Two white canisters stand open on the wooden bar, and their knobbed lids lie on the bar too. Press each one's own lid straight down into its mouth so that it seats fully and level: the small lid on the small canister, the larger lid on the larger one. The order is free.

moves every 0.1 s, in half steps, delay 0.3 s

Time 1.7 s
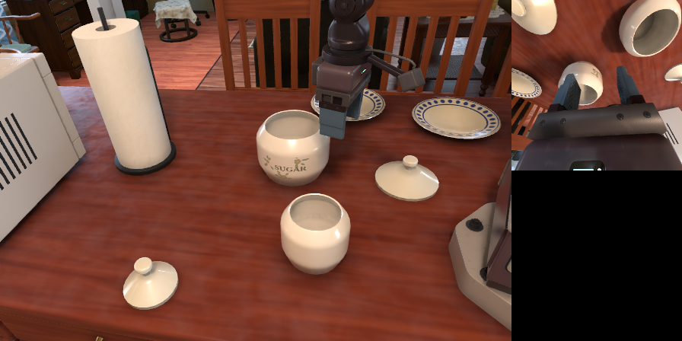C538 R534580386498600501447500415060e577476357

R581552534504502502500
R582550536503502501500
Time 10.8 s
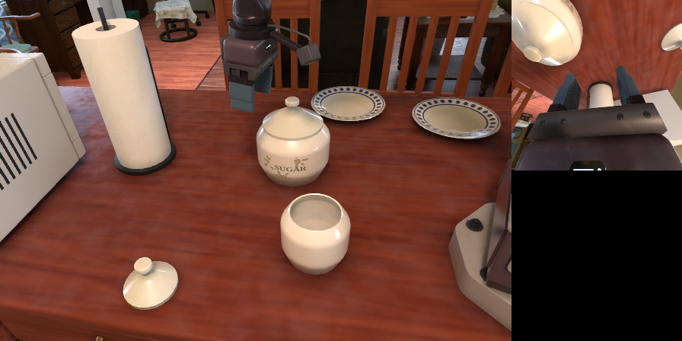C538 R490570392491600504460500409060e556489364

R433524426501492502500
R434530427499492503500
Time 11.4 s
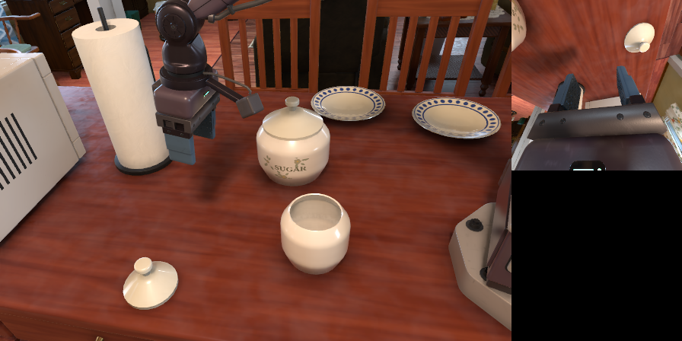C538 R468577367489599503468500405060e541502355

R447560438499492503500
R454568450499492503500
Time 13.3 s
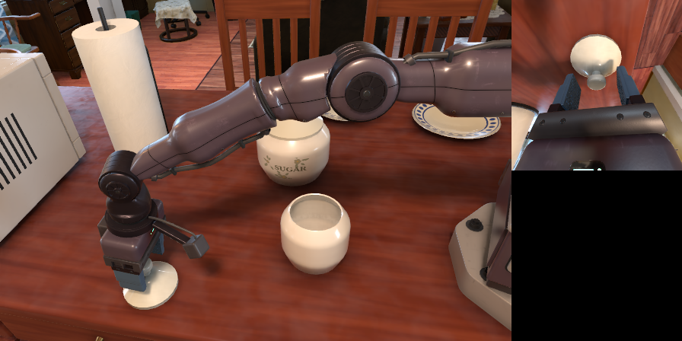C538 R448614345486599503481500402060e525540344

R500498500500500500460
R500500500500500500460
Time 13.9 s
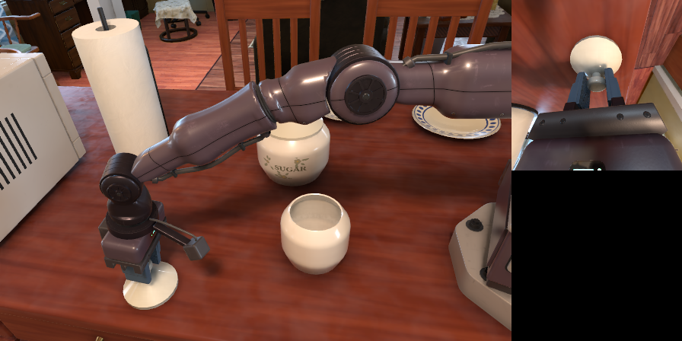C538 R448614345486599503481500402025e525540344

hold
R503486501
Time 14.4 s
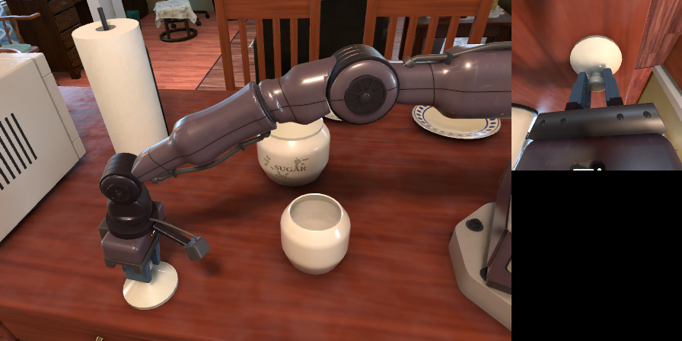C538 R448613345486599503481500402024e525539344

R555428512
R571434512
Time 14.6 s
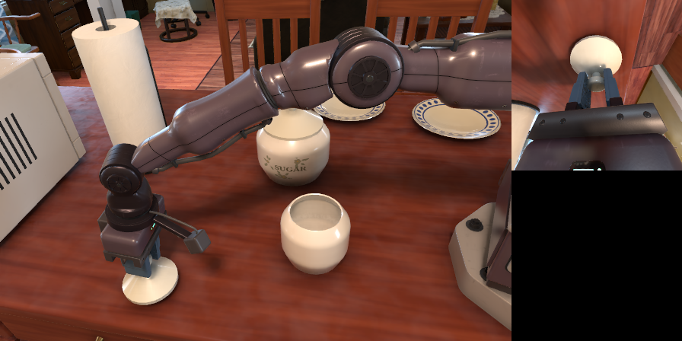C538 R450607345486599502481500402024e527530345

R584444514
R589452516
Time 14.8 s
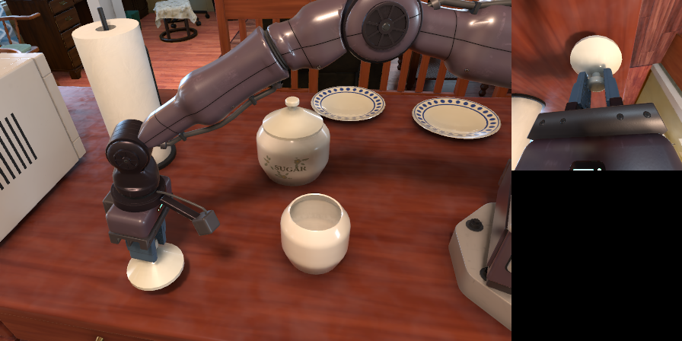C538 R456599346485599502481500402024e530518347

R591460515
R592468517
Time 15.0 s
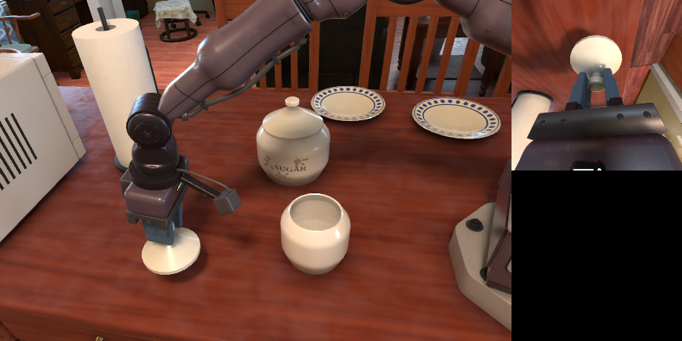C538 R465593348485599502481500402024e537506348

R595474517
R598478518
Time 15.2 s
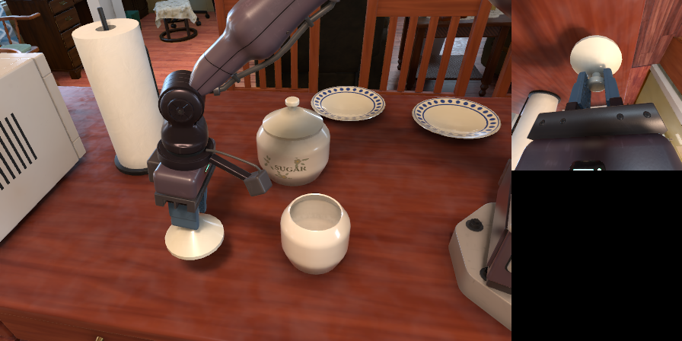C538 R475588350485599502481500402024e544497349

R599484517
R598488518
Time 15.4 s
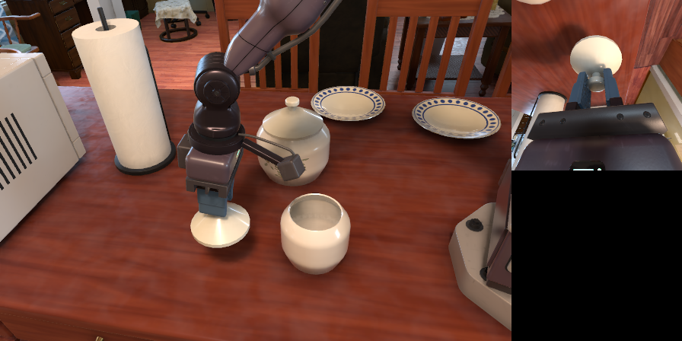C538 R486585352485599502481500402024e551489350

R593494518
R585500516
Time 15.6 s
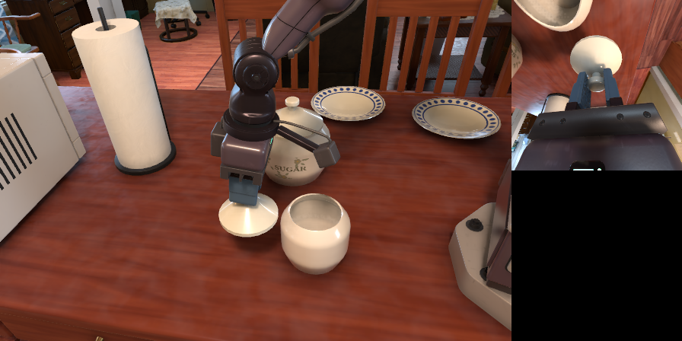C538 R497583354485599502481500402024e559484350

R563506510
R538510506
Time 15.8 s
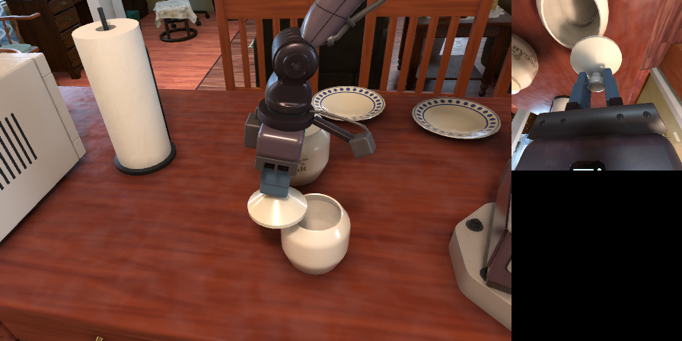C538 R507582356485599502481500402024e566479351

R518508504
hold
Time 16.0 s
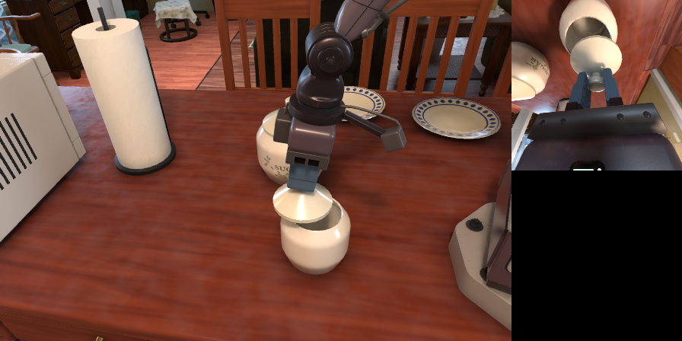C538 R515583357485599502481500402024e570477351

hold
hold
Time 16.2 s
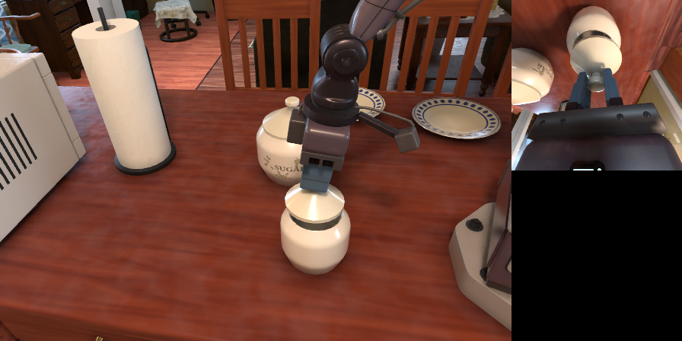C538 R517584357486599502481500402024e571477351

R498512501
R499522503502500499500
R499522503
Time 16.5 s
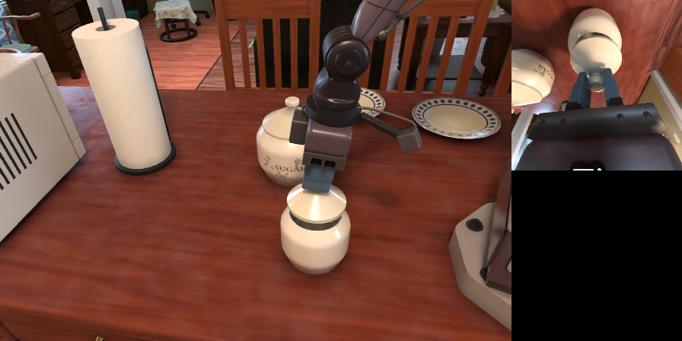C538 R517584357486599502481500402024e571477351

R500520500
R500516500
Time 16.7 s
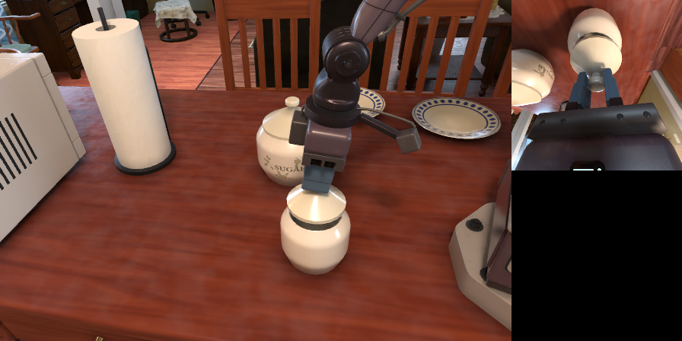C538 R517586358486599502481500402024e568478351

R502514499
R504516500
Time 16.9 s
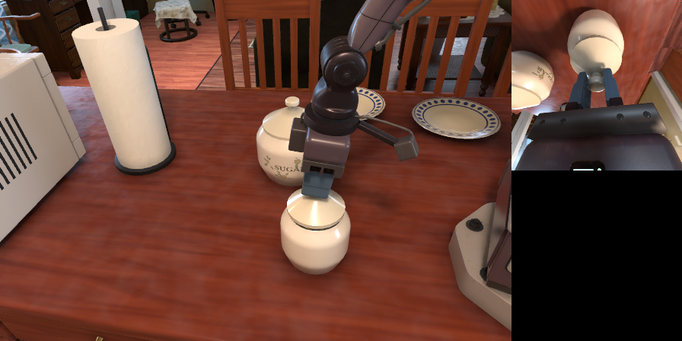C538 R517588358486599503481500402024e567479351

R504522500
R504524500499500498500
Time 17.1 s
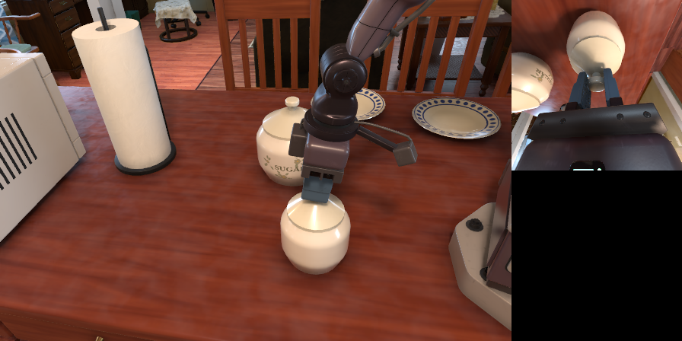C538 R517589358486599503481500402024e566479351

hold
hold
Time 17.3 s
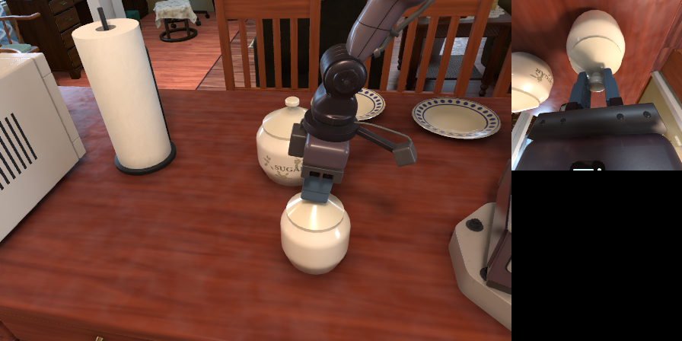C538 R517589358486599503481500402024e566479351

R503516498
R502508499
R502504499
R500502500499500498536
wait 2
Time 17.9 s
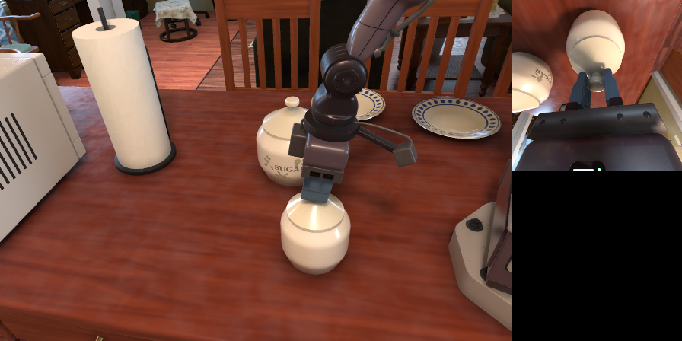C538 R517589358486599503481500402024e566479351

hold
R500496500
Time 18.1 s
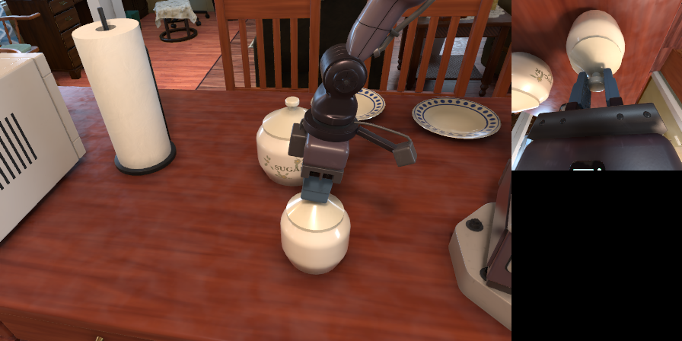C538 R517589358486599503481500402045e566479352

R500478500
R500456500
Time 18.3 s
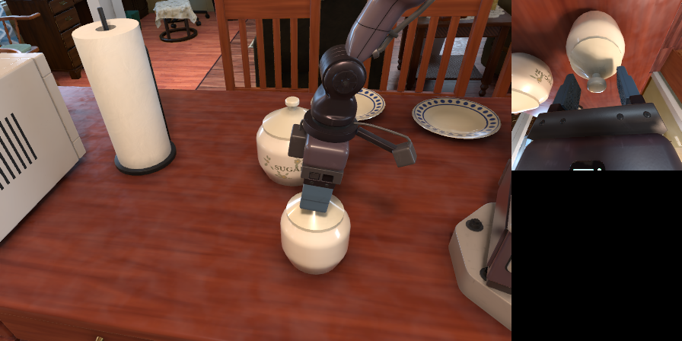C538 R517589358486599503481500402060e566480352

R504432500
R508414498
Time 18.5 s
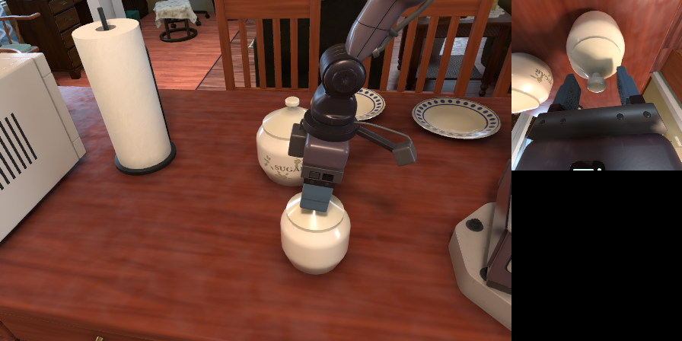C538 R517587358486599503481500402060e567479351

R510424497
R511450499
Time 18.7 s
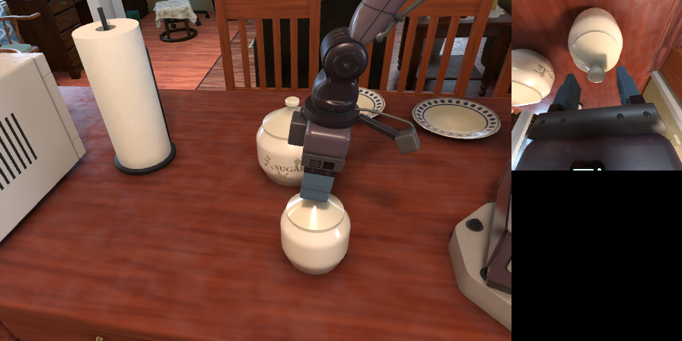C538 R517580358486599503481500402060e573476350

R506476499
hold
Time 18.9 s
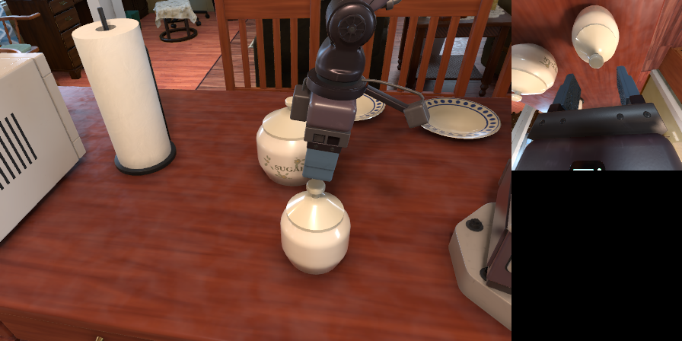C538 R518571357486599503481500402060e581473348

R500500500
hold
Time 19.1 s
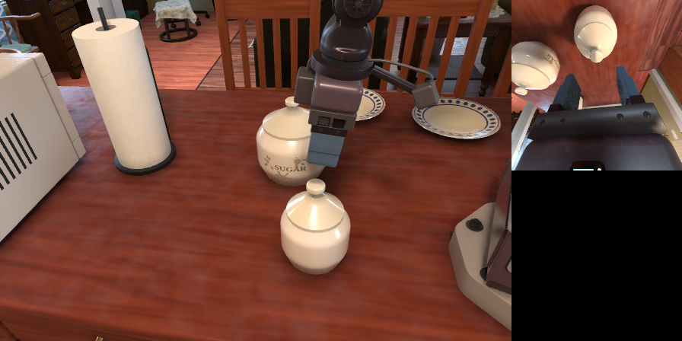C538 R519568357486599503481500402060e583473347

hold
hold
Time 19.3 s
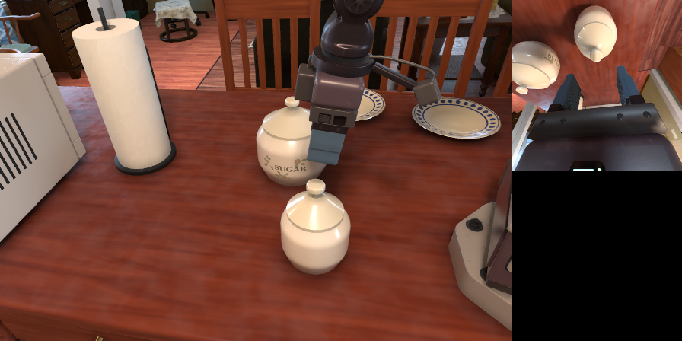C538 R519568357486599503481500402060e583473347

hold
hold
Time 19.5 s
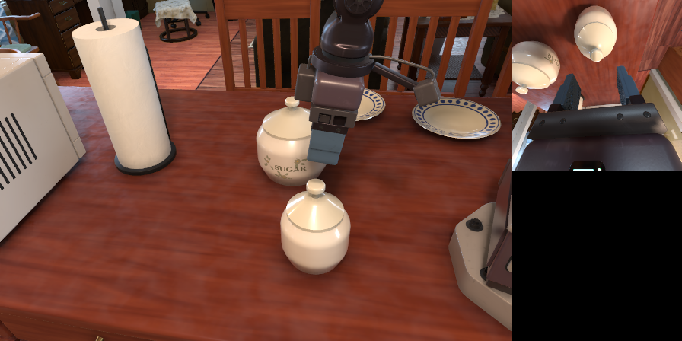C538 R519568357486599503481500402060e583473347

hold
hold
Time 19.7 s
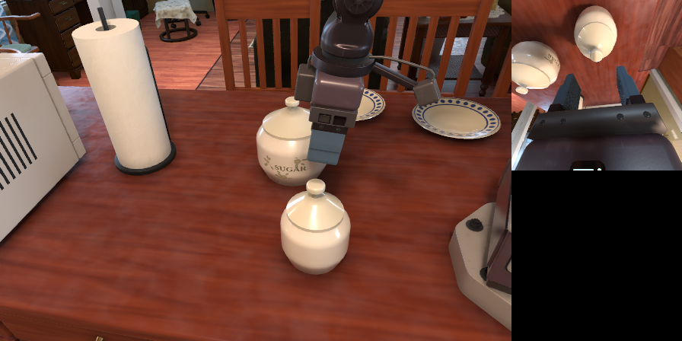C538 R519568357486599503481500402060e583473347

hold
hold
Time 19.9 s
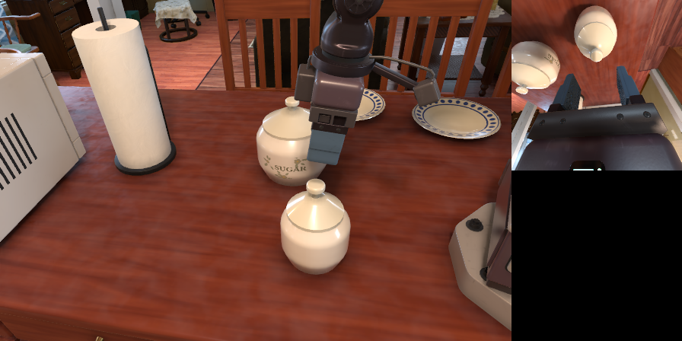C538 R519568357486599503481500402060e583473347

hold
hold
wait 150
done
